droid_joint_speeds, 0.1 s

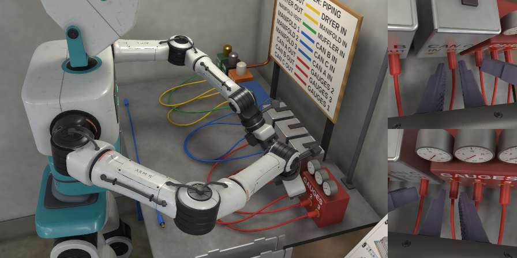R joints 84 41 -94 79 -90 50 -144, 637 -168 923, 38 35 -86, 10 -94 -34, 22. L joints 84 9 -97 72 67 -49 86, 626 -82 926, 46 -37 -81, 12 -88 47, 22. Torso joints 393. Base. Camera 202 -976 1815, 13 78 -61, 99 -16 0

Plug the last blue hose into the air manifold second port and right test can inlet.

[0.27, 0.22, -0.16, 0.65, -0.45, 0.19, 1.11, 0.83, 0.37, 0.50, -0.25, 0.93, -0.09, -0.34, 0.97, 0.83, -0.019, 0.000, 0.000, 0.00]
